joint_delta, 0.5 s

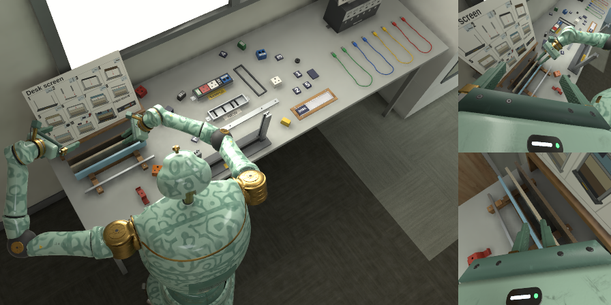R joints 72 8 -66 64 -115 64 -54, 600 88 875, 14 70 -70, 98 -21 -1, 23. L joints 83 72 -42 102 -93 89 -49, 518 309 1172, 45 -65 -61, -82 -57 0, 110. Torso joints 278. Base. Camera -418 200 2642, 39 -25 -88, -41 -91 8

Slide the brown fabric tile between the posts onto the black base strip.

R500500500501499500501500 L500501501500501500500500 B548469608
